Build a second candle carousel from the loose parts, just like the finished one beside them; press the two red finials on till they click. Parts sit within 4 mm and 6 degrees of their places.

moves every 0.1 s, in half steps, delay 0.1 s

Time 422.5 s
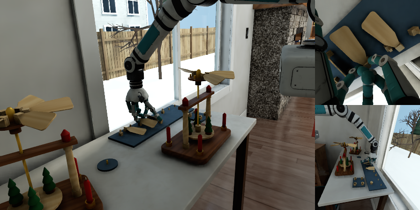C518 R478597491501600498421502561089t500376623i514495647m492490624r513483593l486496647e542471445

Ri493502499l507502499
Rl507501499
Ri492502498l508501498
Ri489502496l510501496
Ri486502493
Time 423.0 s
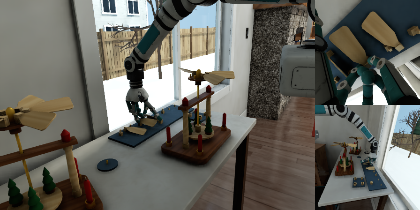C518 R478597491501600498421502561089t500376623i513497650m492490624r513483593l487497650e542471445

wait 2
R503480500
R503462500
R504454495500510500500i488501494l511501495
R508458484500524500500
R514450471498544501500
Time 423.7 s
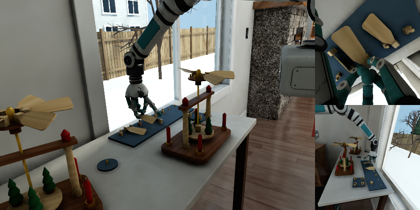C518 R478591490501600498423502563089t500376623i511497649m492490624r513483593l486497650e543466444

R518442460498564501500
R522438455500572500500
R525438453499574498500
R525436453500574500500
R530434452498574501500
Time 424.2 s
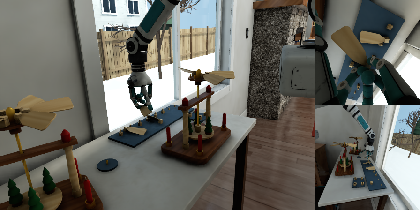C518 R483575480499600498470502595089t500376623i511497649m492490624r513483593l486497650e548447437

R536430450497574500500
R541424451499574498500
R546420450500574500500
R553420450498574501500
R557426452498574501500
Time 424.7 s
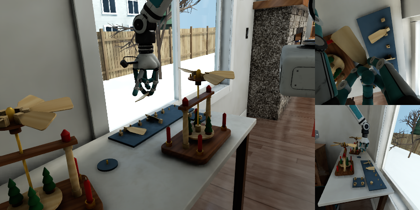C518 R492556466497600499539502592089t500376623i511497649m492490624r513483593l486497650e560427426

R559434455499574498500
R565442456499574498500
R571450459498574501500
R582454464500572500500
R592458467499572498500
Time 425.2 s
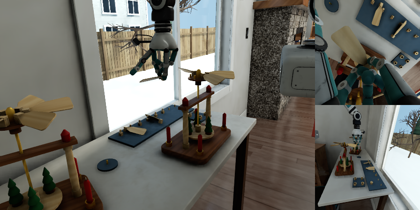C518 R509539454496600501589503545089t500376623i511497649m492490624r513483593l486497650e579411413

R594470467499572498500
R590484471500566500500
R556494482500540500500
R521498495
hold
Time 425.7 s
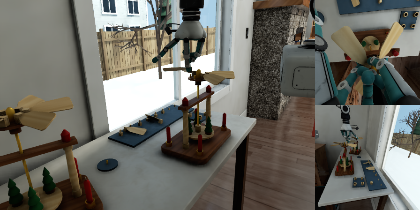C518 R531532446497600503599504488089t500376623i511497649m492490624r513483593l486497650e599403402

hold
hold
hold
R505498504492496506500
R507502510486494512500
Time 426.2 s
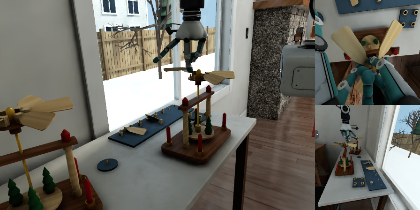C518 R531532446497600503599503488089t500376623i511497649m492490624r513483593l486497650e598403402

R506508508491496511500
R502516503
R500518500
R500518500
hold
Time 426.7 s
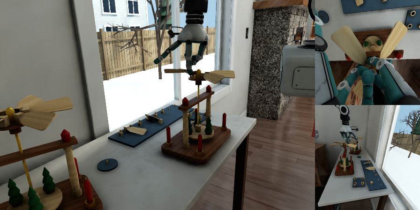C518 R532535447491600496599509490089t500376623i511497649m492490624r513483593l486497650e597404405

R503502500
hold
hold
Ri506498501l499499500
Ri507498501l496498500
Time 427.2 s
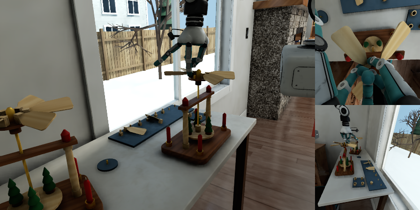C518 R532537447491600496599509490089t500376623i511497649m492490624r513483593l486497650e597404405

Ri507497501l493497501
Ri507497501l496498500
Ri504498499l497499499
Rl498499499
Rl498499499
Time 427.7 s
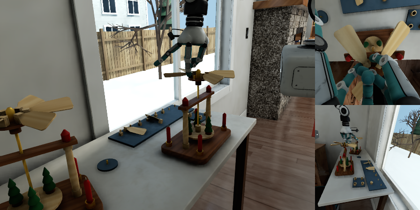C518 R532537447491600496599509490089t500376623i520494650m492490624r513483593l481494650e597404405

Ri499500498l499499499
Rl500500498
Rl501500498
Ri500500499
hold
R501496502
R500480503498500501500
R496466508498502501500
